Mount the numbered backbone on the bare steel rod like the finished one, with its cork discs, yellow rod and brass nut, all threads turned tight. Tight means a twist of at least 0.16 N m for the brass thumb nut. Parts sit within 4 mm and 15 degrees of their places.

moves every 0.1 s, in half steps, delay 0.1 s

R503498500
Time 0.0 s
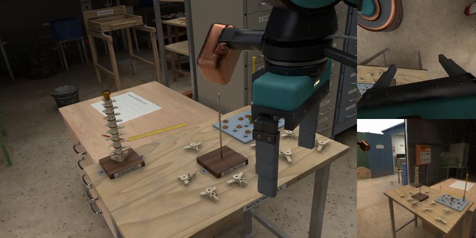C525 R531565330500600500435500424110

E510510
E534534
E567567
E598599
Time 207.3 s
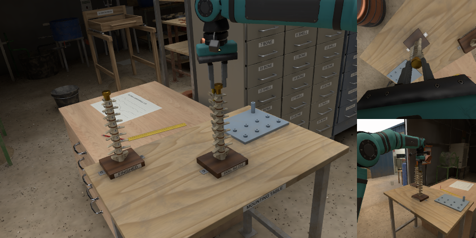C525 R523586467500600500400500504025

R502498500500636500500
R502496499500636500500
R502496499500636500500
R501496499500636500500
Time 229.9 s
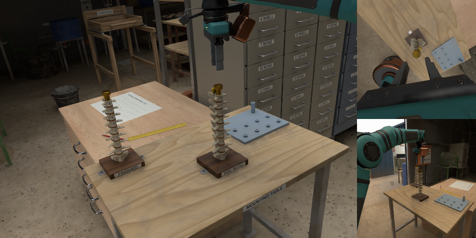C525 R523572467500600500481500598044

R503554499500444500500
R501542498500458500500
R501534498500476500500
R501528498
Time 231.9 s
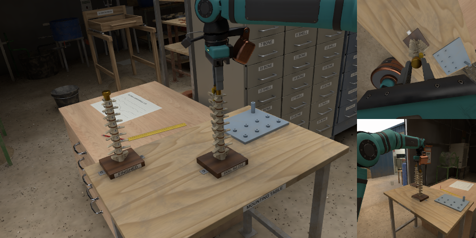C525 R523587467500600500495500600026

hold
R502498500500504500500
hold
hold
R502498500500502502492
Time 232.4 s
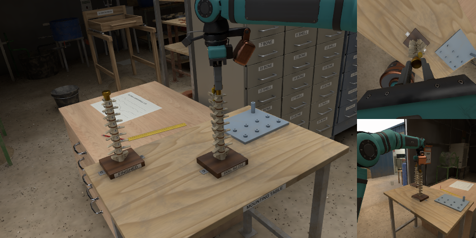C525 R523587467500600500505500600025

R502498498500506502500
R502498498500530500500
R502498498500554500500
R502500500500550500500
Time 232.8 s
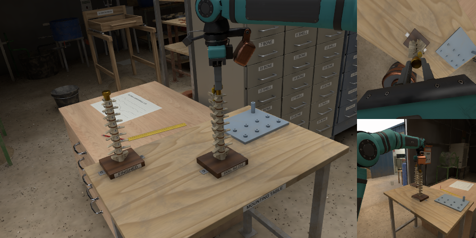C525 R523586467500600500514500599025

R502500500500530500500
hold
hold
hold
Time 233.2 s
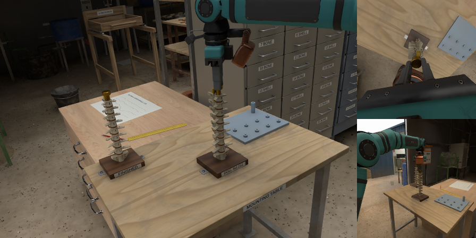C525 R523586467500600500531500595025

R500500500500502500519
hold
hold
hold
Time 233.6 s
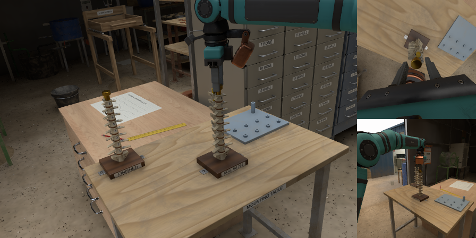C525 R523587467500600500532500595044

R503492497
R503468497
R502440499
R502412499
R502400499
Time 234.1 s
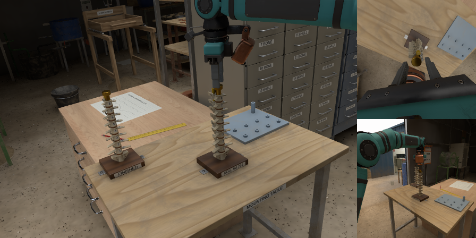C525 R523581467500600500532500595044

R501410497
R501432497
R501460497
R504480499
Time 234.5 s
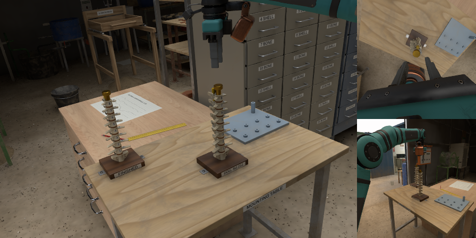C525 R523568467500600500532500595044

hold
hold
hold
R501502502500484500500
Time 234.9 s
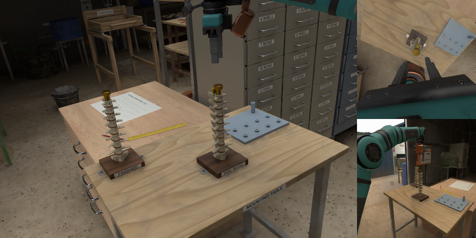C525 R523565467500600500532500595044

R497506505500466500500
R497512511500442500500
R496516516500426500500
R495518519500416500500
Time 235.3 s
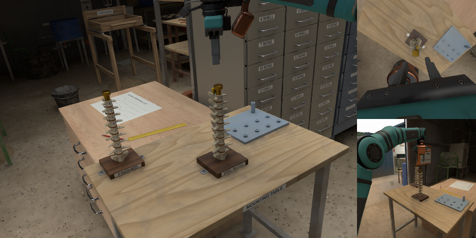C525 R523567468500600500510500600044

R495520520500412500500
R494520520500410500500
R496520518502408500500
R494522515502408501500
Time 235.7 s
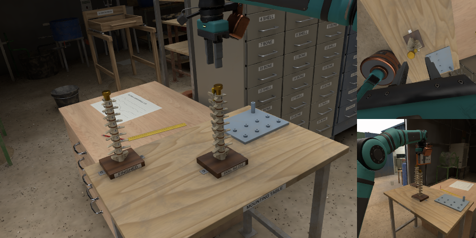C525 R522571472500600500458501591044

R494524515502408501500
R492524517500408500500
R493524521500408500500
R492526519500408500500
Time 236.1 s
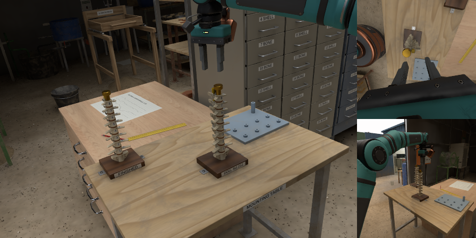C525 R520576475500600500413500549044

R493526516501408502500
R495528509501408502500
R495530503500408502500
R494532499500410500500
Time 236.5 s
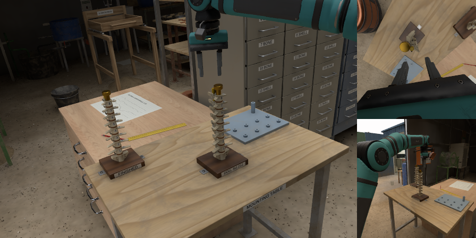C525 R519581478500600500400500496044

R494536496500414500500
R495540493500428500500
R498544493500446500500
R501554494500468500500
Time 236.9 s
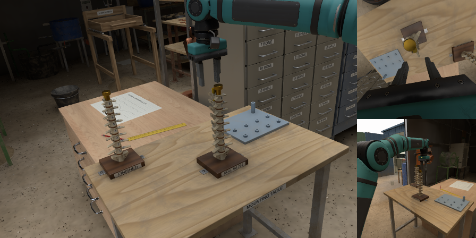C525 R518588477500600500410500456044

R500560496
R501558498
R501548498500500500495
R503530499
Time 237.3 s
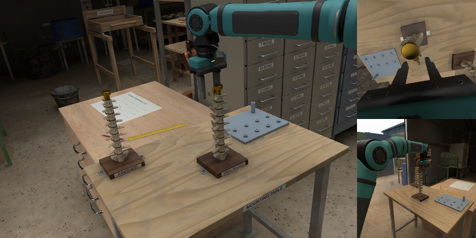C525 R517598477500600500415500447044

R501512498502500501495
hold
R501498498500500500495
hold
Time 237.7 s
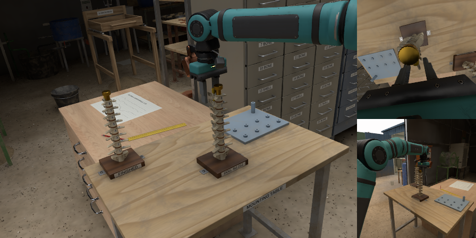C525 R517601477500600500415500447029

R503498499500500500495
hold
R501496498500500500495
hold
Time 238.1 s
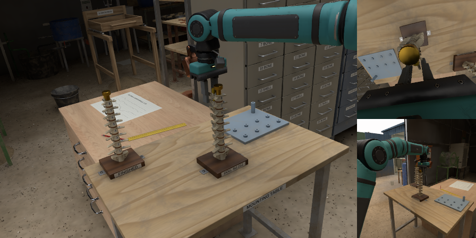C525 R517601477500600500415500447019

R501498498500500500495
hold
R503496499500500500496
hold
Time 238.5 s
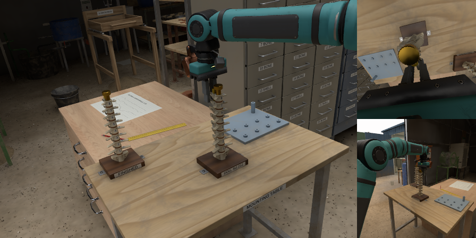C525 R517601477500600500415500447010

hold
R501498498
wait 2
R501498498502500501520
hold
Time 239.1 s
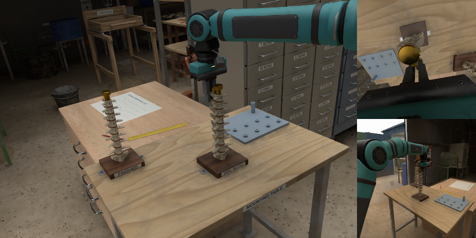C525 R517601477500600500415500447010

hold
hold
R503486499500500500514
R503466499
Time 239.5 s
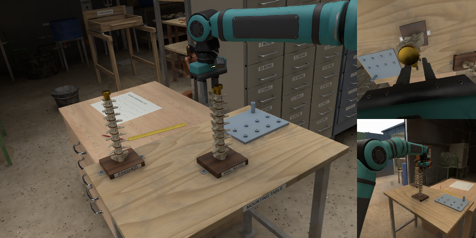C525 R517601477500600500415500447040

R503440499
R501416498
R501400498
R501394498
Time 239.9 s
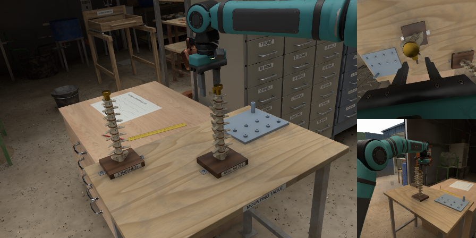C525 R517593477500600500415500447044

R501396498
R504404498
R504418498
R503440499
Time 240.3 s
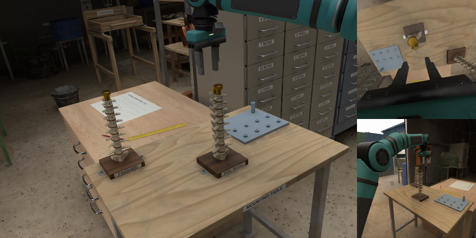C525 R517575477500600501415500447044

R501462498
R501480498
hold
hold
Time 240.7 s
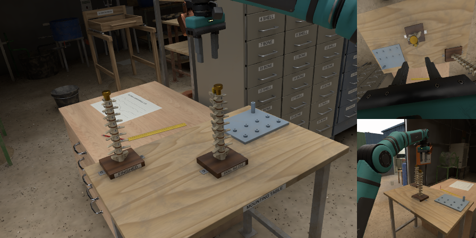C525 R517567477500600500415500447044

hold
hold
hold
hold
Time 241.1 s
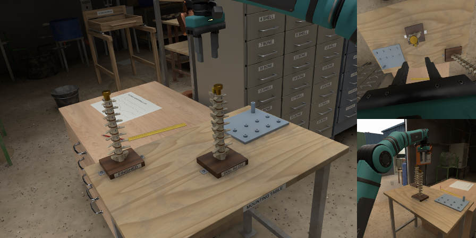C525 R517567477500600500415500447044

hold
hold
hold
hold
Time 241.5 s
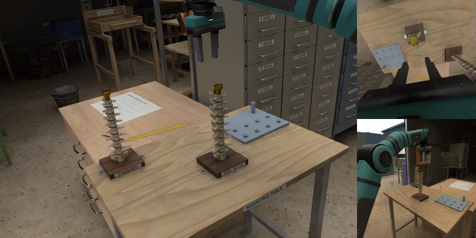C525 R517567477500600500415500447044

done
